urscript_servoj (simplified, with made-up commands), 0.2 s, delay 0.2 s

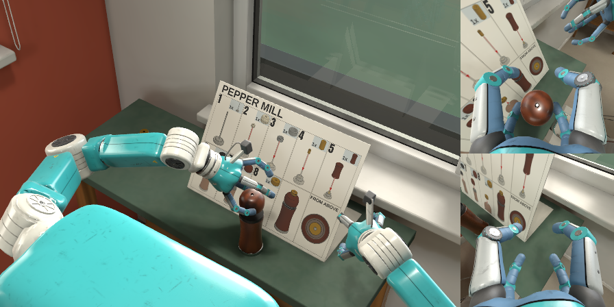R joints 45 62 -38 129 -128 62 -8, 488 -182 162, 63 43 -64, 3 -84 -54, 66, tips 0 -40 123, 40 0 123, 0 39 123, -39 0 123. L joints 56 45 -44 124 -123 63 -20, 458 42 189, 45 -66 -61, -35 -75 56, 77, tips 0 45 123, 44 0 123, 0 -46 123, -45 0 123. Torso joints 435. Camera -353 -406 1121, 63 41 -66, 54 -84 0
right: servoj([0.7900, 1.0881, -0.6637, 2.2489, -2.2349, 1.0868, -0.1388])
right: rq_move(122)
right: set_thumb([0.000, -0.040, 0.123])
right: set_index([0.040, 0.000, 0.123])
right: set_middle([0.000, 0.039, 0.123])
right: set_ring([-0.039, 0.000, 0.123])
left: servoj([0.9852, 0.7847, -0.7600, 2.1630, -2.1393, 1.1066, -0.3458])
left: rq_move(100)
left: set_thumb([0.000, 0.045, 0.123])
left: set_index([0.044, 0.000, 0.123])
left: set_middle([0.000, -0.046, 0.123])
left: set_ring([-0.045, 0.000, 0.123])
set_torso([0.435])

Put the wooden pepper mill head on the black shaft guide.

right: set_ring([-0.040, 0.000, 0.123])
left: servoj([0.9641, 0.7810, -0.7718, 2.1610, -2.1612, 1.0922, -0.3520])
left: rq_move(130)
left: set_thumb([0.000, 0.045, 0.124])
left: set_index([0.045, 0.000, 0.124])
left: set_middle([0.000, -0.030, 0.121])
left: set_ring([-0.031, 0.000, 0.121])
